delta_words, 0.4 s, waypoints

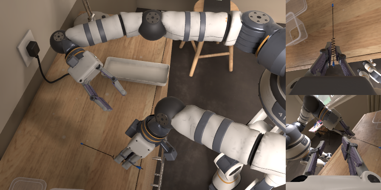R -87 615 463, 67 26 -70, -71 50 -49, 50. L -52 703 325, -46 88 -4, 40 25 88, 11. Camera 756, -1 79 61, 100 1 0

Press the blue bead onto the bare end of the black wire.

R right 0 tipaway 0 L left 16 down 22 away 3 ccw 1 close 10
